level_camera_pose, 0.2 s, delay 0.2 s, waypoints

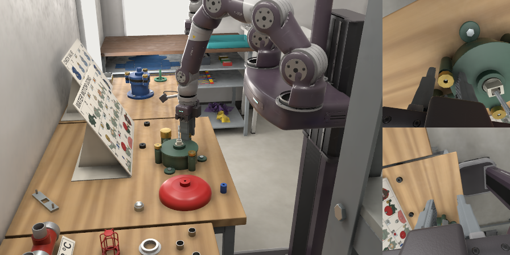R 21 382 1493, 0 100 1, 100 0 9, 35. L -16 614 1235, 0 100 0, -44 0 -90, 35. Base. Camera 1545, 0 43 90, 100 1 0
R505596623500600501600500509035 L496654559500600500456500410035 B500500500

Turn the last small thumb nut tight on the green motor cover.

L496654559499600500506500400035
